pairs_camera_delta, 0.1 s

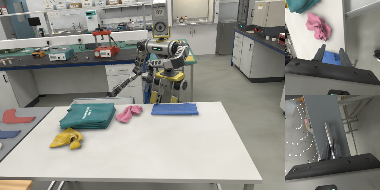R -358 61 1973, -48 52 -70, 14 84 53, 12. L 20 -40 1622, -21 97 -9, 45 18 87, 45. Base. Camera 1571, -8 -90 -42

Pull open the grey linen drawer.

R: position x=+0 y=-6 z=+5 rotation rx=-0.6 ry=+1.4 rz=-1.1 grip=-12 | L: position x=+1 y=-1 z=+0 rotation rx=-0.1 ry=+0.0 rz=+0.1 | base forward=+0 left=+0 turn_left=+0.0
